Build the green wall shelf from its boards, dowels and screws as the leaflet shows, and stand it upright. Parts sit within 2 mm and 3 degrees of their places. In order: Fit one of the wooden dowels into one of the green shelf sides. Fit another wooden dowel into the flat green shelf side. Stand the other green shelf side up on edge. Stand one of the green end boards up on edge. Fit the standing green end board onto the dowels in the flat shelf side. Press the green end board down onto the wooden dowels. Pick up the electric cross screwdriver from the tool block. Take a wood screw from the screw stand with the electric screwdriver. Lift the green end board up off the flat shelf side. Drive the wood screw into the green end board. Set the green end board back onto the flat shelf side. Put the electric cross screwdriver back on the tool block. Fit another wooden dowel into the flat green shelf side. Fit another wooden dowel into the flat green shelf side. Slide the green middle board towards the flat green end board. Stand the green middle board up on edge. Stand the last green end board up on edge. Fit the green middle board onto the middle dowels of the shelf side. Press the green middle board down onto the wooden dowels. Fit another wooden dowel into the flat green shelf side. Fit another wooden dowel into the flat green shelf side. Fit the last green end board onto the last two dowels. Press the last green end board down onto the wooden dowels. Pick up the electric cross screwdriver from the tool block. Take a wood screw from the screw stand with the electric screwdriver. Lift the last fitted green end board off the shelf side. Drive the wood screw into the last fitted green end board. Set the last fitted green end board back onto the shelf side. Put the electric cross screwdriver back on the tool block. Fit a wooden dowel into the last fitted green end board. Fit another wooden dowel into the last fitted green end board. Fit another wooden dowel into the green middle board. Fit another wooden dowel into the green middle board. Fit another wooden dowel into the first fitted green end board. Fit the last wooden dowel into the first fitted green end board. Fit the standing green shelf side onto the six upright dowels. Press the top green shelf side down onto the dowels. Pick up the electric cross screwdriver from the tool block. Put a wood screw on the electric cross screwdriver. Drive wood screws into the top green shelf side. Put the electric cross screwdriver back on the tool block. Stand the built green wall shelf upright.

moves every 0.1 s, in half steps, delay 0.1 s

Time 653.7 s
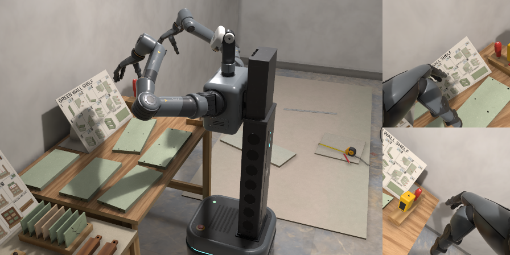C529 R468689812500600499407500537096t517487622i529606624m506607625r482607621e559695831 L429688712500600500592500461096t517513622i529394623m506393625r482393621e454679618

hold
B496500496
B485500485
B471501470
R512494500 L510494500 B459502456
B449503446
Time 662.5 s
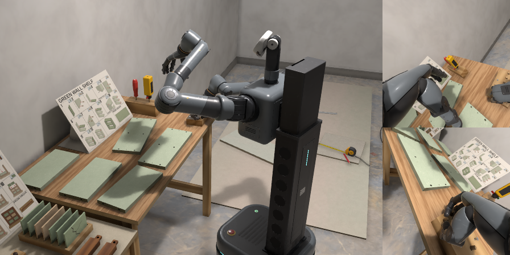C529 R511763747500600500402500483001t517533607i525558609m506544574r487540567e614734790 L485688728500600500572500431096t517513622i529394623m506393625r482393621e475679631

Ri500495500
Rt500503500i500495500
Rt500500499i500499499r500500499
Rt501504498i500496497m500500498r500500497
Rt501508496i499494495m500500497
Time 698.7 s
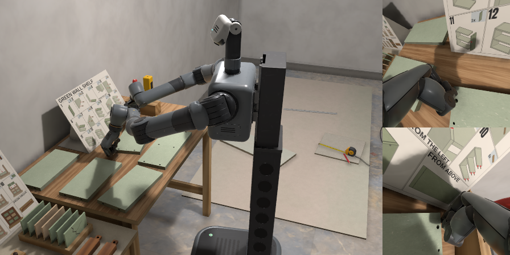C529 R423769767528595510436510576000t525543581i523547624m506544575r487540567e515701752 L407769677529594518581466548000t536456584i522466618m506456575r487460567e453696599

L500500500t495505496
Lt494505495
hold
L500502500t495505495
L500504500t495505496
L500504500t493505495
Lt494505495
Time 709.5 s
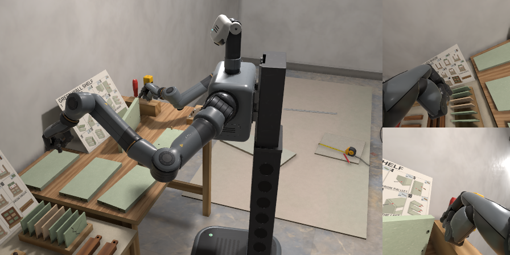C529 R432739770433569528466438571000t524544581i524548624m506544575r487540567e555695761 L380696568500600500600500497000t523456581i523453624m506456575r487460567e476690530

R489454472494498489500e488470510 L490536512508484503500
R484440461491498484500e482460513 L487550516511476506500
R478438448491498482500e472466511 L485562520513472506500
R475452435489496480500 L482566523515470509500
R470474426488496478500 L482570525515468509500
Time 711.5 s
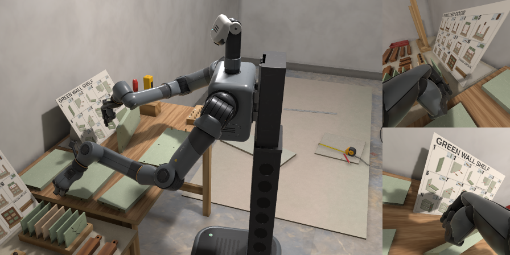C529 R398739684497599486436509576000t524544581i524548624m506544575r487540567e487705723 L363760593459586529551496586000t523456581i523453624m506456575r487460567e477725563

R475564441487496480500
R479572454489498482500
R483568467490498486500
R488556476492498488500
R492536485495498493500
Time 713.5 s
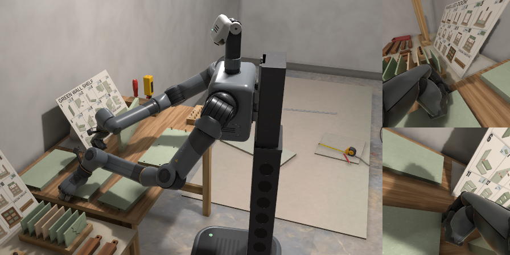C529 R392769665518595476436530571000t524544581i524548624m506544575r487540567e480707701 L365768597458586528549496587000t523456581i524452624m506456575r487460567e479727566

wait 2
Li500503499
Ri500498499 Li500504499
R499500492
L501500506i500505498
R500496490500500502500i500499500 L503498507502500502500i499506498
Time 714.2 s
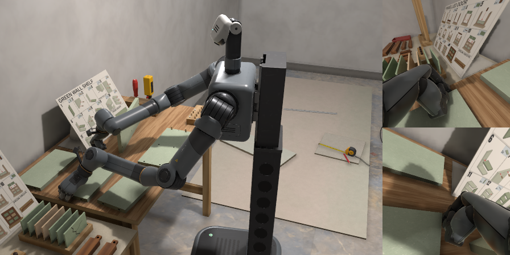C529 R392769665517595476437530571000t524544581i524547624m506544575r487540567e480706701 L365768597458586528549496587000t523456581i524449625m506456575r487460567e479727566

R499492492499500504500 L503494507i499506498
R496492501499498504500 L498492514502502502500i499509497
R489494518i500497499 L489494531i499509497
R484494532 L485494542i499510497e478490523
R485492530500500502500i500496499 L485492542502500502500i499510496
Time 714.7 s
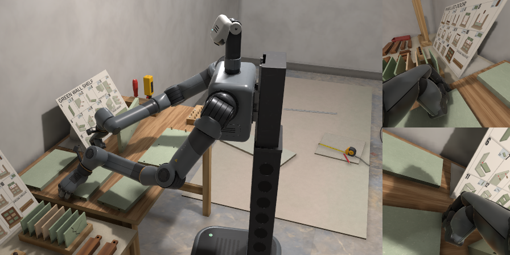C529 R390768668516596476436528571000t524544581i524548624m506544575r487540567e480706703 L363767601457585528549496587000t523456581i524448625m506456575r487460567e477727569

R489486518501500504500 L491486531503502505500i499511496
R497476504503500509500 L501478516505502507500i499510496
R507468493502500512500i500496498 L507470507504502511500i499513495
R512466490504498515500 L510468504504502513500
R512464488504498515500i500495498e507504528 L513466504506502513500
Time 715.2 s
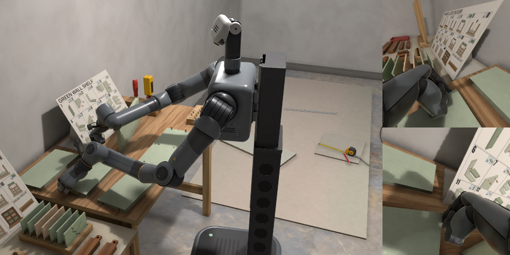C529 R389762672508597479434521572000t524544581i524549624m506544575r487540567e482707709 L363762604451582531549497587000t523456581i524451624m506456575r487460567e478727568

R515462486504498515500i500498500e507502528 L515464505506502513500i499512495
R519460483505498517500 L518462503506502515500
R523460482505500517500i500495498 L522462502506502515500
R525462482505500517500i499492497 L526464500508502515500i499513494
R527466482505498517500 L528466501508502515500
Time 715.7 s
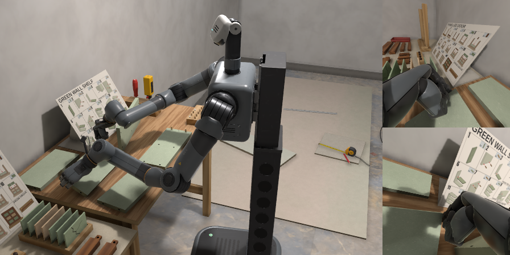C529 R394753670494599485432506573000t524544581i524548624m506544575r487540567e486709716 L367753603441573535549499587000t523456581i524451625m506456575r487460567e485730562

R528468478505498517500 L529468499506502515500i499514494e531506473
R530470477504498515500 L531470499506502515500
R534472477504498515500i499494497 L533472497508502515500
R536474478505498517500 L535474498508502515500i499516493
R536476478505498517500 L537478498506502515500
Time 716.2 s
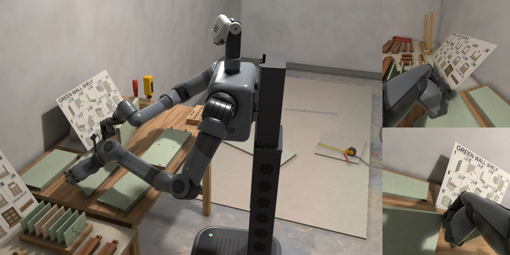C529 R402745667479597491432492573000t524544581i523547624m506544575r487540567e490712720 L374746599432563538549500587000t523456581i524451625m506456575r487460567e494732555

R537480476505498517500e509504510 L539480498506504515500
R539484474505498517500e507504507 L541484499506504515500i499516493
R541486474505498517500 L541486499506502515500
R541488472503498517500 L541490497508502515500i499517492
R543492473503498517500 L541492497508504515500e550502480
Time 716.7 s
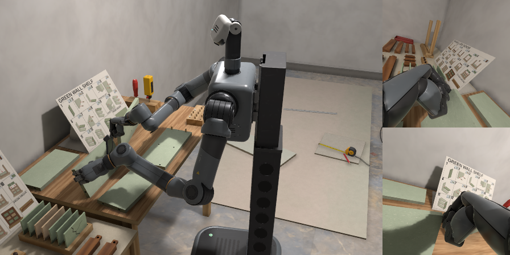C529 R411741663464593497435477572000t524543581i523547624m506544575r487540567e493714723 L384742595424551541549502587000t523456581i524451625m506456575r487460567e506734550

R541496472506498515500 L541496499506504515500i499518491e548500482
R539500474504498513500 L541498499504504513500e547500488
R535502475503498509500 L536500500505502509500e542500489
R530502479 L532500501
R521502481 L524500504500504502500
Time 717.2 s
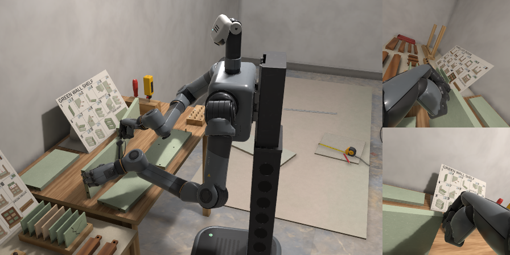C529 R421740659455589501437468571000t524543581i523547624m506544575r487540567e495716723 L393741591420542542548503588000t523456581i524450625m506456575r487460567e518734546

L513498508
R502500488 Li498520491
hold
Ri500495498 Li498521490
R498500489 L500500512i498521490
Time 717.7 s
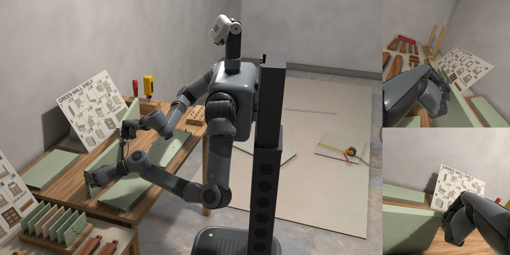C529 R422740659456590501437468571000t524543581i523547624m506544575r487540567e496717722 L394741591420542543549504587000t523456581i524451624m506456575r487460567e519733545

R495498491499498496500 L496502511501502496500
R493498493499498494500 L495504507501502494500i498521489
R498498500 L496504501
R503498505i500496498 L495502495i498520489
R506496511i500497498 L495500491500502498500
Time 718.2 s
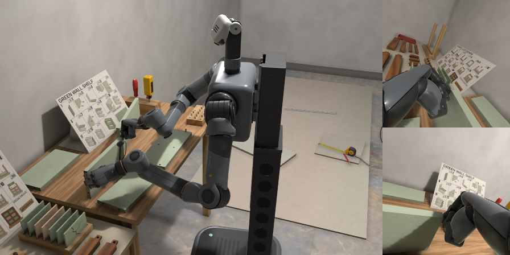C529 R422740660458591501436470571000t524543581i523546623m506544575r487540567e496717723 L393741590421544543549502587000t523456581i523459621m506456575r487460567e518733545

R507490517i500499499e505492521 L494492485i499513493
R510482526i500498499 L492484476
R510484524i500499500 L492482474i500502499
R506492513i500501500 Lt501498499i500499501
Li500497501
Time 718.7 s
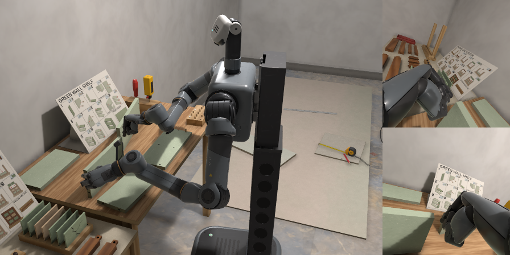C529 R424737665458591500436470571000t524543581i523546623m506544575r487540567e498715728 L391739585422545544550502587000t523458581i523460621m506456575r487460567e517731542

Li500494503
Ri500501501 Li500495502
hold
Ri500501500 L500490500e495494493
L500470500e492490488
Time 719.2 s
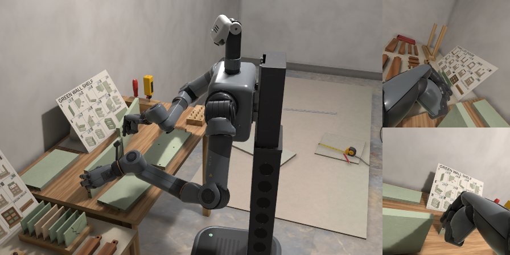C529 R424737665458591501436470571000t524544581i524547624m506544575r487540567e498715728 L391738585422545544550502587000t524456581i523454623m506456575r487460567e517731541

Ri500499500 L500446500e486488487
Ri500498499 L500426500e480488486
Ri500498500 L498424500e476486486
Ri500500501 L498436500e477488490
L500456500e485492493
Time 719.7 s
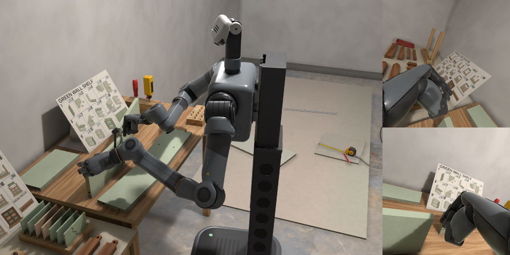C529 R424737665458591501436470571000t524544581i523547624m506544575r487540567e498715728 L391721585422545544550502587000t524456581i523453623m506456575r487460567e512728538

Le492496497
L500496500
hold
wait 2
Le504512513
Le508522526
